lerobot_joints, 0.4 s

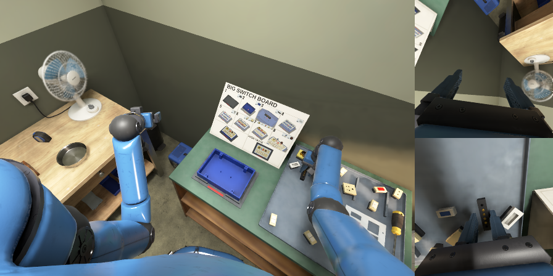R joints 16 33 52 0 -86 2, 602 -367 34, 0 0 -100, 32 95 0, 29. L joints 17 6 133 0 -87 0, 542 359 319, 75 23 -62, -29 96 0, 94. Torso joints 737. Base. Camera 102 15 854, 58 13 -80, 21 -98 0
{"right_j1.pos": 16.2, "right_j2.pos": 33.3, "right_j3.pos": 52.5, "right_j4.pos": -0.1, "right_j5.pos": -85.9, "right_j6.pos": 2.3, "right_grip.pos": 31, "left_j1.pos": 17.2, "left_j2.pos": 5.6, "left_j3.pos": 133.2, "left_j4.pos": 0.0, "left_j5.pos": -87.3, "left_j6.pos": -0.1, "left_grip.pos": 100, "t1.pos": 737.0, "forward.pos": 0.0, "left.pos": 0.0, "turn_left.pos": 0.0}

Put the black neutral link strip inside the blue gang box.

{"right_j1.pos": 16.1, "right_j2.pos": 34.3, "right_j3.pos": 47.9, "right_j4.pos": -0.1, "right_j5.pos": -82.1, "right_j6.pos": 2.3, "right_grip.pos": 31, "left_j1.pos": 17.2, "left_j2.pos": 5.6, "left_j3.pos": 133.2, "left_j4.pos": 0.0, "left_j5.pos": -87.3, "left_j6.pos": -0.1, "left_grip.pos": 100, "t1.pos": 737.0, "forward.pos": 0.0, "left.pos": 0.0, "turn_left.pos": 0.0}
